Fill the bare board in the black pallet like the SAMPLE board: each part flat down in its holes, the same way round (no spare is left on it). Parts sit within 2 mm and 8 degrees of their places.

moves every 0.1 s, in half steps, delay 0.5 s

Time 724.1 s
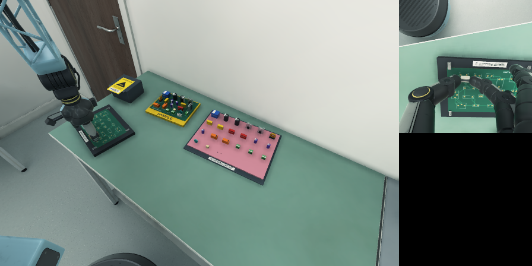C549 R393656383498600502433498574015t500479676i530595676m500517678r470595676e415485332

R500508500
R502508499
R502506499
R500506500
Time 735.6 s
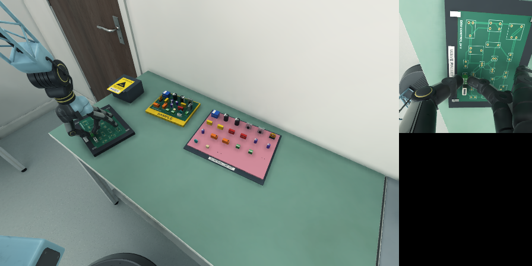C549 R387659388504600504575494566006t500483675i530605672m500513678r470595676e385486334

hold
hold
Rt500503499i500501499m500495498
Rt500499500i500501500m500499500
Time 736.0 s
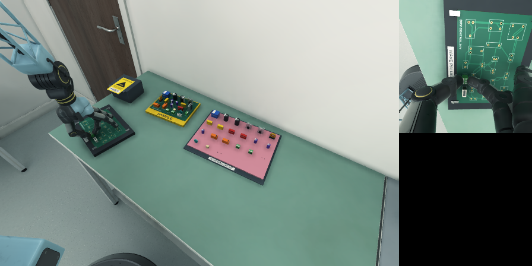C549 R388660388504600504575494566006t500483675i530605672m500513678r470595676e385487335

Ri500501500m500501500
Rt500499500
Rt500499500m500501499
R500500500t500498500i500501499r500502499
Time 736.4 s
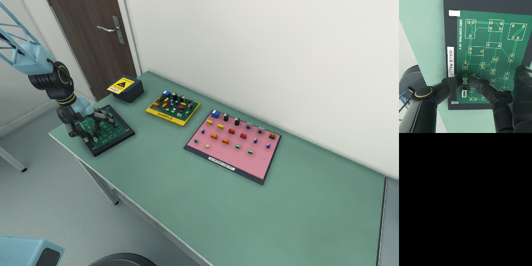C549 R388660389504600504575494566006t500484675i530605672m500513678r470595676e385487335

R500492500t500493500i500503498m500505499r500504498
R502480499t500492500i500512492m500507500r500515492
R506460498500502500500t500495501i500510493m500505501r500520488
R518450498500506500500t500499501i500514489r500519488
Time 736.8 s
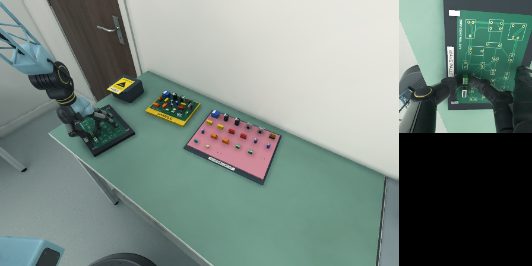C549 R388660389504600504575494566009t500483675i530605672m500515678r470595676e385487335

R549462494498514501500i500509493r500513490
R581480493498522501500i500509493r500509493
R609494489498530501500r500506495e564494496
R626498485498536501500r500504497
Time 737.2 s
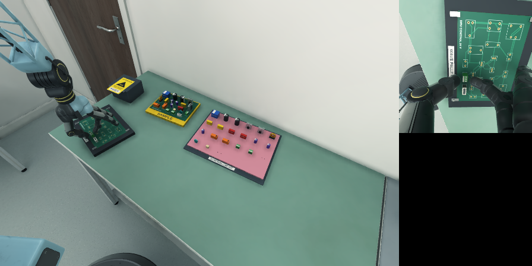C549 R388657388504600504575494566020t500477675i530608670m500520677r470604671e385486334

R636500481499540503500i500505496
R637500483501540502500i500505496r500501499
R637500483500540500500i500505496
R637500483500540500500i500505495
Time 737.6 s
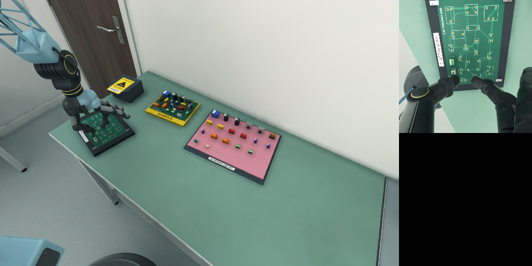C549 R401650387504600503583495556021t500477676i530616665m500521678r470622659e391480329

R638500484500540500500
R638500482498540501500i500504496
R637500483498540501500i500503497
R637500483500540500500i500503497
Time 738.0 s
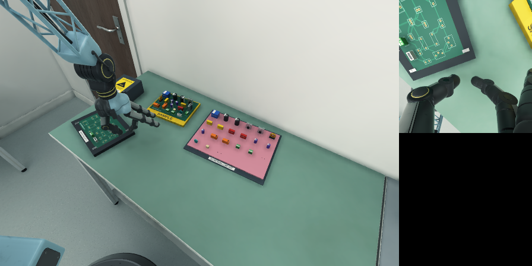C549 R430650383503600502596496528021t500477676i530620661m500521678r470624657e407480328

R637500483500540500500
R637500483500540500500i500503497e567526500
R631500484502538499500i500503497e564528499
R621502484502534499500i500503497e556530502
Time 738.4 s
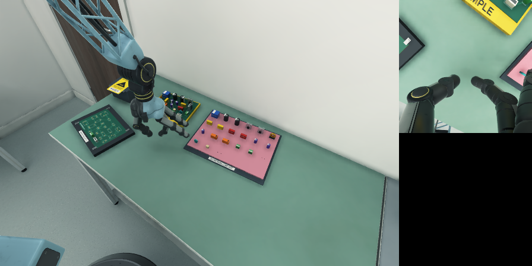C549 R461650379502600500600498498021t500477676i530620661m500521678r470624657e422483328

R592506488500526500500i500503497e545528504
R559512492500518500500
R530512495
R509506499501502497500
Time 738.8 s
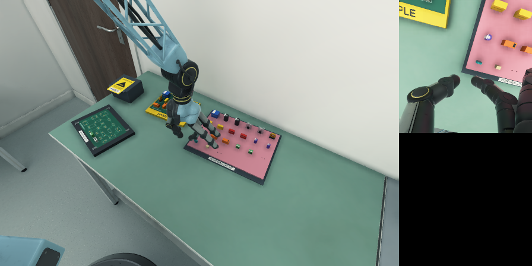C549 R491650376501600499594498467021t500477676i530618663m500521678r470624657e437488329

Ri500506495
R498500501
hold
Ri500505496
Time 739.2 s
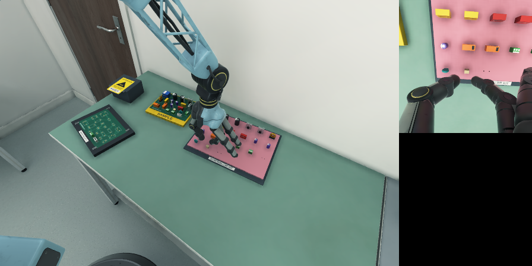C549 R508652373500600499587499451021t500477676i530616665m500521678r470625657e447494329

R500502500i500505496
R500514500i500505496
R500526500i500504496
R500532500
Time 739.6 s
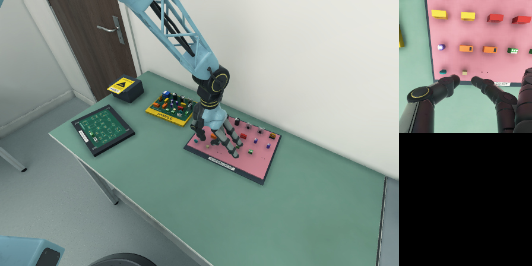C549 R509653373502600499587498451021t500477676i530618663m500521678r470625657e448495330

R500530500
R500524500
R499516498
R499506498
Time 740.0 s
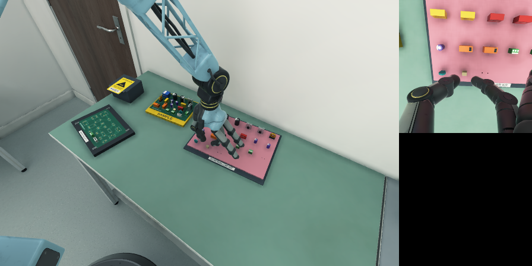C549 R509654373502600499587498451021t500477676i530622660m500521678r470625657e448496330

hold
hold
Rt500502500m500498500
Rt500505500m500495500
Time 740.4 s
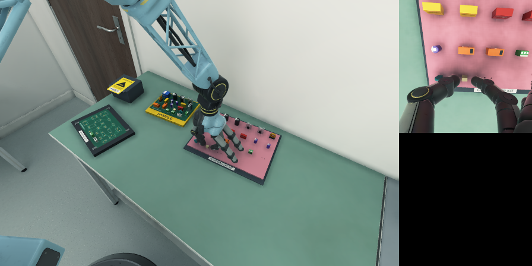C549 R509661373502600499587498451021t500477676i530624657m500521678r470625657e451500333

Rt500506500m500495500
Rt500505500m500494500
Rt500505500m500494500
Rt500505500m500494500
Rt500502499m500497498
R498500501t500505497i500496504m500492496r500496504
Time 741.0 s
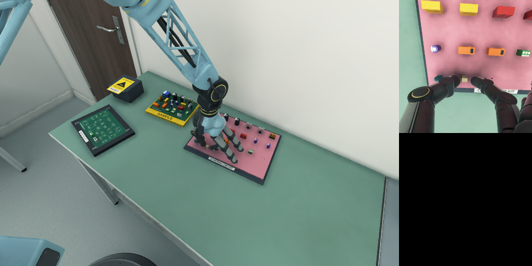C549 R509661373502600499587498451018t500479676i530624657m500520678r470625657e451500333

R498498501t500507496i500493506m500488494r500493506
R500492500i500493506r500493506
R500484500t500507497i500492506r500492506
R500478500i500492506r500492506
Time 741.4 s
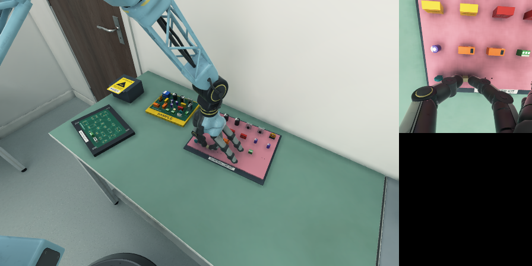C549 R509661373502600499587498451009t500483677i530624657m500515679r470625657e451500333

R494462502500496500500i500492506r500492506
R481452503500488500500i500492505r500492505
R452462507500468500500i500492505r500492505
R419484512500446500500i500492505r500492505
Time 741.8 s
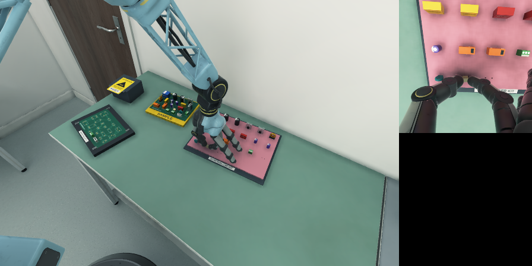C549 R509660373502600499587498451007t500484675i530619662m500514678r470619662e450500332

R393496519500428500500i500492504r500492505
R375496521498416501500
R368498521498410501500
R368500521500410500500i500495502r500499500
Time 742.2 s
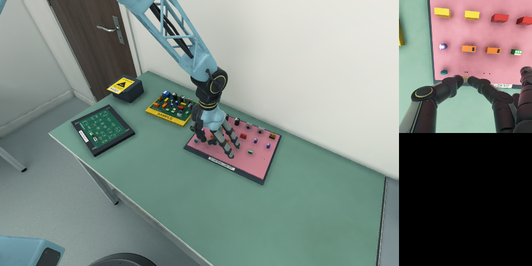C549 R507652374502600500589498455007t500484675i530610669m500514678r470610669e447494330

R366500521500410500500
R366498521499412503500
R367500522499412503500r500498501e477490498
R370500520498410501500e478494503
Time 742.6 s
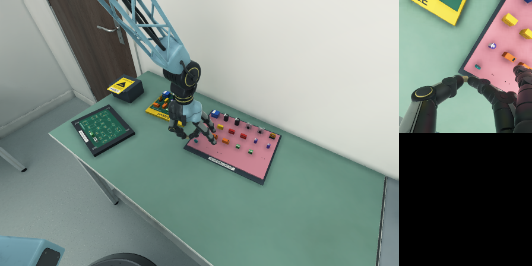C549 R485650377502600500600498505007t500484675i530600674m500514678r470600674e440487326

R368500521498410501500
R367500522501412502500
R368500521501412502500
R368500521499412503500
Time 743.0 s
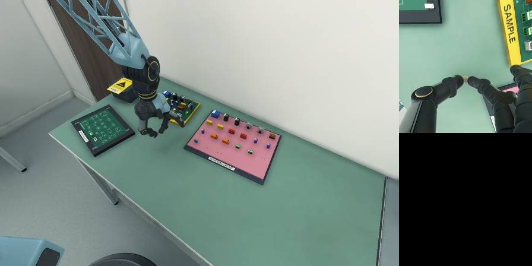C549 R456650382502600501573498568007t500484675i530595676m500514678r470599675e431483325

R373506521499414503500
R383514519501422502500
R409526514500440500500
R439534509500460500500
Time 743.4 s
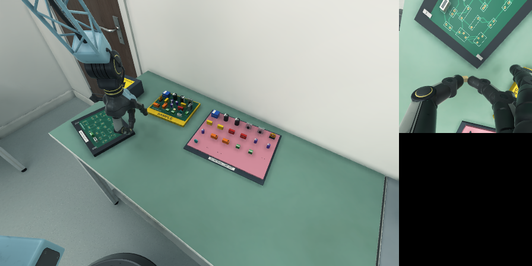C549 R427650387501600502513498599007t500484675i530595676m500514678r470597676e425482327

R470528505501478502500
R491516504
R498506501
hold
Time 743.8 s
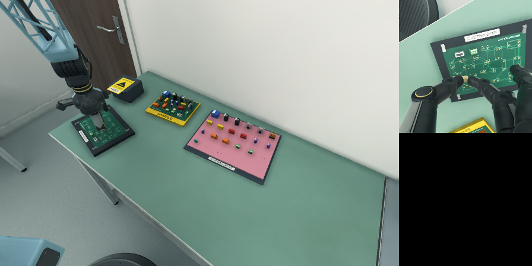C549 R399652391499600501450498586007t500484675i530595676m500514678r470597676e418485332

hold
R502500499
hold
hold
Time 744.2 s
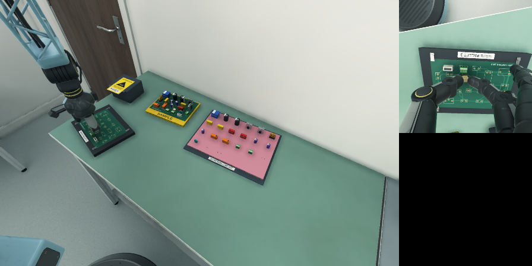C549 R390657393499600501433499574007t500484675i530595676m500514678r470597676e415490337

R502500499501500502500
R502500499505500504500
R502500499509500506500
R502500499509500506500
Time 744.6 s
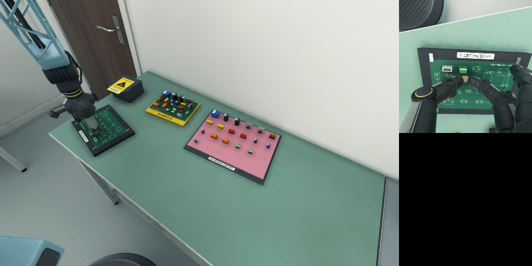C549 R390658393499600501434498575007t500484675i530595676m500514678r470597676e415490337

R503502498506500506500
R503506501
R500508500
R499508498
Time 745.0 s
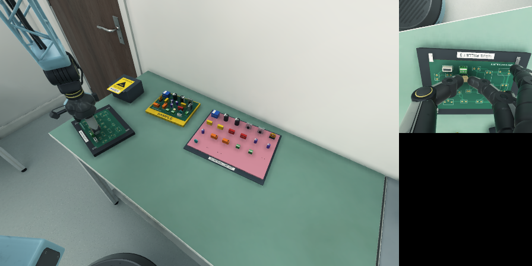C549 R390658393497600504434495575007t500484675i530595676m500514678r470597676e416489337

R500506500
R500506500
hold
R500502500
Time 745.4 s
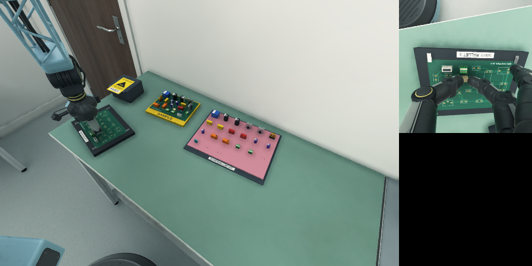C549 R391659392494600507434490574007t500484675i530595676m500514678r470597676e419489336

hold
hold
Rt500503499m500494498
Rt500499500m500499500
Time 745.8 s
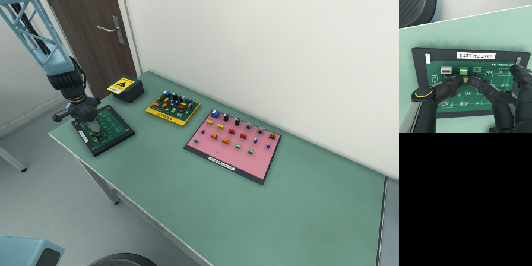C549 R391660392494600507434490574007t500484675i530595676m500514678r470597676e418490337

Rm500501500
Rt500499500
Rt500498500m500500499
R502500499m500500499
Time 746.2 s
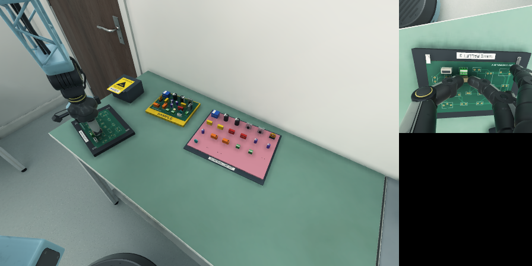C549 R391660392494600507434490574007t500485675i530595676m500514678r470597676e418490337

R502490499t500493500i500502499m500504499r500502499
R502478499t500491501i500515492m500506500r500514492
R507460500500502500500t500494501i500517491m500505500r500517490
R522450500500504500500i500516490m500502501r500516490
